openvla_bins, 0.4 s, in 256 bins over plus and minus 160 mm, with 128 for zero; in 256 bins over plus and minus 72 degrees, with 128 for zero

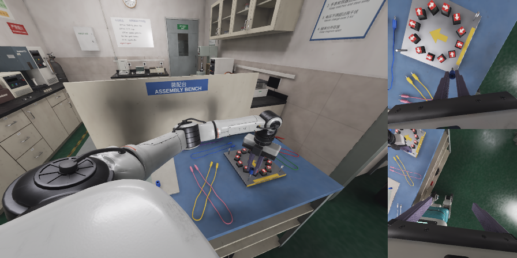R 311 77 -28, 0 85 53, 59 43 -68, 128. L 271 189 603, 0 85 53, 73 36 -58, 19. Base. Head 54 32. Camera 575, 0 -85 -53

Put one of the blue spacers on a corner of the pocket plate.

128 128 128 128 128 128 255 126 135 130 128 128 128 0 128 128 128 128 128
